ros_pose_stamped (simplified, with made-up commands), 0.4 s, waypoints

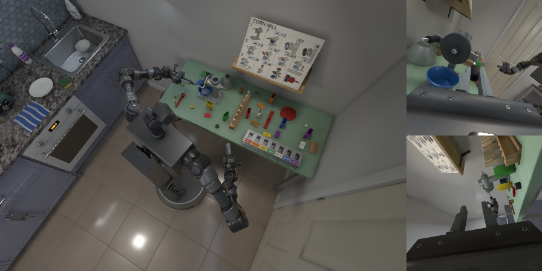R 332 -272 139, 70 67 25, 9 26 -96, 34. L 551 257 171, 19 -98 0, -95 -19 26, 17. Base. Camera -109 -497 1489, 27 27 -92, 63 -77 -5
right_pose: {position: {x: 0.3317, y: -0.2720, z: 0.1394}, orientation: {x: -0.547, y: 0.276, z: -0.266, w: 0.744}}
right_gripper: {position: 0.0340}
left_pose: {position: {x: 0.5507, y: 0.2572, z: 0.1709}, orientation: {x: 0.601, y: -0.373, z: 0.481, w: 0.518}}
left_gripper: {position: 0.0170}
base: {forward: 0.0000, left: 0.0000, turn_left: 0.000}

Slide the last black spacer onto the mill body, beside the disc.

right_pose: {position: {x: 0.3320, y: -0.2721, z: 0.1396}, orientation: {x: -0.548, y: 0.276, z: -0.266, w: 0.743}}
left_pose: {position: {x: 0.5507, y: 0.2572, z: 0.1710}, orientation: {x: 0.601, y: -0.373, z: 0.481, w: 0.518}}
left_gripper: {position: 0.0000}
base: {forward: 0.0000, left: 0.0000, turn_left: -0.001}
